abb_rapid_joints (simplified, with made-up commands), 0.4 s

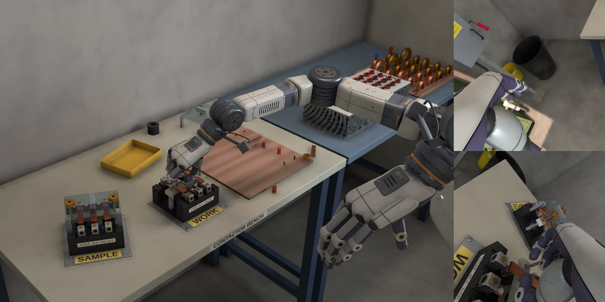R joints 97 49 -100 74 90 -38 -12, 737 -301 82, 28 -11 -95, 80 58 17, 11, tips 18 28 106, 18 66 108, 6 44 74, -10 41 64, -22 40 57. L joints 130 57 -84 88 91 -98 31, 527 337 390, 0 0 -100, -100 0 0, 96, tips 15 12 123, 21 -106 124, 4 -106 125, -13 -107 122, -28 -104 102. Torso joints 555. Base. Camera 836 895 904, -16 -84 -51, -99 17 3
T_ROB_R: MoveAbsJ [96.6,48.7,-99.6,74.0,89.8,-38.2,-11.9], v10, fine, tool0;
T_ROB_R: g_MoveTo 11.2;
T_ROB_R: Set_thumb [18.0,28.5,106.4];
T_ROB_R: Set_index [17.7,65.6,108.2];
T_ROB_R: Set_middle [6.4,43.9,73.5];
T_ROB_R: Set_ring [-9.8,41.0,64.3];
T_ROB_R: Set_little [-21.6,40.0,56.6];
T_ROB_L: MoveAbsJ [129.5,56.7,-83.9,87.6,91.1,-98.3,31.1], v10, fine, tool0;
T_ROB_L: g_MoveTo 96.0;
T_ROB_L: Set_thumb [15.1,12.0,123.1];
T_ROB_L: Set_index [21.1,-105.7,124.2];
T_ROB_L: Set_middle [4.0,-106.2,125.3];
T_ROB_L: Set_ring [-12.5,-106.9,121.5];
T_ROB_L: Set_little [-28.1,-104.4,102.2];
Set_torso [554.9];
Set_base [0.0,0.0,0.0];

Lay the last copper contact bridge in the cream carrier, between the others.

T_ROB_R: MoveAbsJ [102.1,62.9,-103.5,92.9,78.3,-41.3,7.9], v300, fine, tool0;
T_ROB_R: g_MoveTo 15.0;
T_ROB_R: Set_thumb [17.0,25.5,106.4];
T_ROB_R: Set_index [16.7,67.1,108.2];
T_ROB_R: Set_middle [6.5,43.9,73.8];
T_ROB_R: Set_ring [-9.8,39.9,65.8];
T_ROB_R: Set_little [-21.7,40.0,59.1];
T_ROB_L: MoveAbsJ [129.4,56.7,-83.9,87.6,91.1,-98.2,31.1], v10, fine, tool0;
